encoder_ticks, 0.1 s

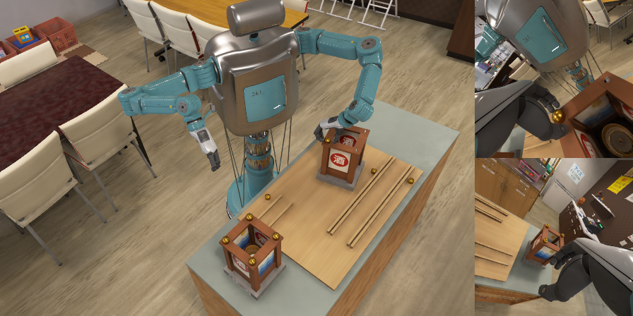R joints 108 89 -88 131 75 -74 44, 400 -361 1156, 0 0 -100, 100 0 0, 46, tips 15 16 124, 21 77 125, 5 77 125. L joints 105 29 -113 81 140 -79 -101, 430 125 1054, 0 1 -100, 77 63 0, 36, tips 15 -21 125, 24 -73 126, 6 -72 125. Torso joints 382. Base. Camera 1279 -565 2101, -65 22 -73, 42 90 -10
3279,3065,1042,3543,2904,1206,2549,46,15,16,124,21,77,125,5,77,125,3239,2374,761,2968,3641,1153,898,36,15,-21,125,24,-73,126,6,-72,125,382,0,0,2048

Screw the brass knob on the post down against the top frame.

3279,3065,1042,3543,2904,1206,2549,46,15,16,124,21,77,125,5,77,125,3239,2373,761,2968,3641,1153,899,34,15,-24,125,24,-69,126,7,-70,125,382,0,0,2048
